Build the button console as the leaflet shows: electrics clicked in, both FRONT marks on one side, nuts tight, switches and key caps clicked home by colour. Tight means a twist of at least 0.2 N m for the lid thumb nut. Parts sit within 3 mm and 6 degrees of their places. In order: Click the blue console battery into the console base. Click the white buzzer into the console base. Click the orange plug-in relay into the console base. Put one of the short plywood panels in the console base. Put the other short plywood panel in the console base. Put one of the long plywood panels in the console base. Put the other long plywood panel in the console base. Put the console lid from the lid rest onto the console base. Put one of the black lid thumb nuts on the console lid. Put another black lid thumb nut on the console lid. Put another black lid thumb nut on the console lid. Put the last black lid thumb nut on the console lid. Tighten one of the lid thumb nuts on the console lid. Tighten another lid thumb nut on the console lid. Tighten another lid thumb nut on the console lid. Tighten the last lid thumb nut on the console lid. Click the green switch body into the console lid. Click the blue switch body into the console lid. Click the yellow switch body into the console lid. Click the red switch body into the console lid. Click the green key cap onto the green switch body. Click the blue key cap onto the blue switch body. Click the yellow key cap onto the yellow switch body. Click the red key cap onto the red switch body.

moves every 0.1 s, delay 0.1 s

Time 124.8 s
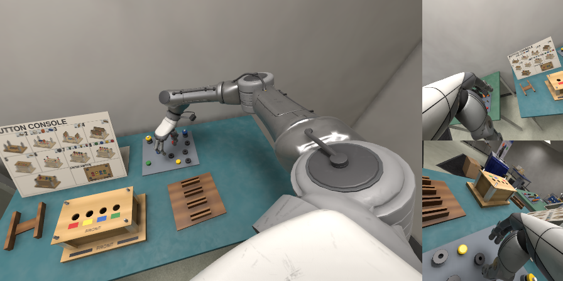C547 R450657384500600500429500430053t513517634i525586636m507586635r490543571e533571364 L346532208500600500561500421104t509510633i525388635m507387635r489387631e376548132 E462547

Rt500499500
hold
R501501499t501503500i500497500m500496499
R501503499t501505500i500495500m500494499
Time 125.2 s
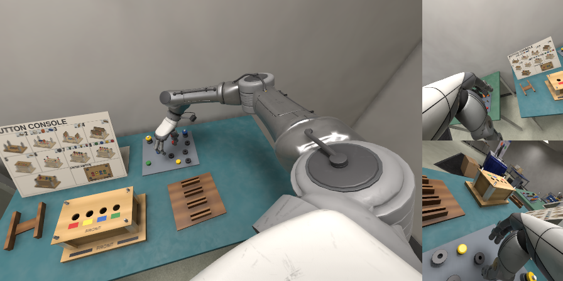C547 R450657384500600500428500430054t513516634i525586635m507586636r489544571e534572364 L346532208500600500561500421104t509510633i525388635m507387635r489387631e376548132 E462547

R501507499m500495500
R501511499t501504500i500495500m500496500
R502515499t501503500i500495500m500496500
R502517500t500503500i500495500m500495500
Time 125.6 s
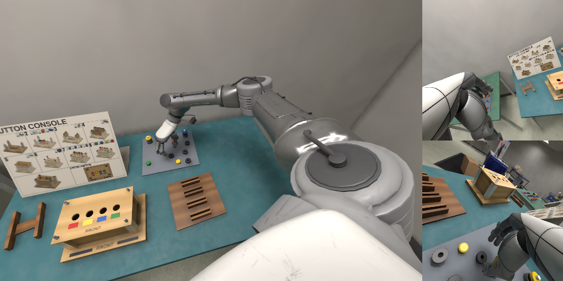C547 R450662384500600500428500430041t514522634i525579635m507579635r489544571e533575363 L346532208500600500561500421104t509510633i525388635m507387635r489387631e376548132 E462547

R501518500t500503500i500495500m500495500
R501517499501500500500t501503500i500495500m500496500e490509496
R501514499t501503500i500495500m500495500e492506497
R501509500t501503500i500495500m500496500
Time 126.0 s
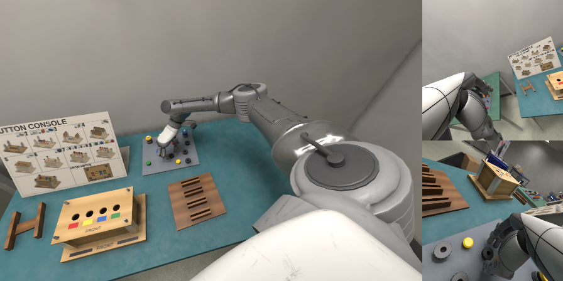C547 R449669384500600500428500430032t514525634i525573635m507574635r489544571e530579362 L346532208500600500561500421104t509510633i525388635m507387635r489387631e376548132 E462547

R502505500t501503500i500495500m500495500
R502502500t501504500i500495500m500495500
Ri500495500m500495500
Rt501504500i500495500m500495500
